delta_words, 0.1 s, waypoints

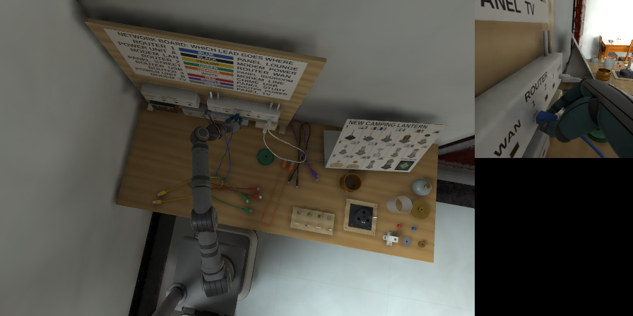R 11 1152 401, 21 69 70, 97 -6 -23, 3, tips 13 28 104, 13 50 105, 5 38 52. Base. Camera 1356, 1 98 19, 100 -1 0

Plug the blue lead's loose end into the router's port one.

R right 1 away 1 ccw 1 close 3t501506498i501493498m500499501 B500500500
